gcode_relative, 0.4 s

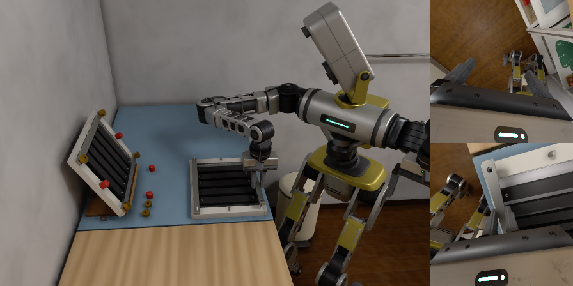R 328 -148 61, 0 0 -100, 72 -70 0, 17. L 300 300 222, 0 0 -100, -7 -100 0, 110. Base. Camera 1129 361 818, -64 -56 -53, -66 75 0

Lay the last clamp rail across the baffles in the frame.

T1 G91 G1 X0.4 Y0.3 Z-9.7 A0.0 B0.0 C0.0 S0.1
